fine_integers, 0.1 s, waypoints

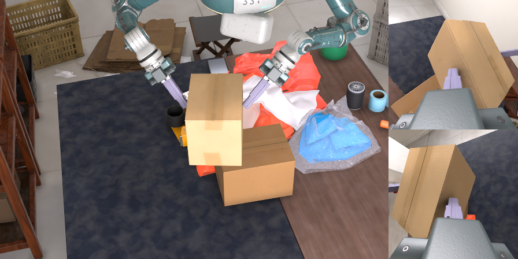R 208 -234 426, 44 45 -78, -4 -86 -52, 0. L 258 -58 424, 21 -73 -66, -53 -65 55, 0. Camera 1499 -409 1539, -72 11 -68, 21 98 -6
20842,-23364,42553,-25499,2113,-5736,0,25824,-5755,42387,22800,-5517,5270,0

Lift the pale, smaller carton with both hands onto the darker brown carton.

20009,-18601,41809,-24787,541,-5304,1,22919,-1496,41759,22794,-4361,5632,0
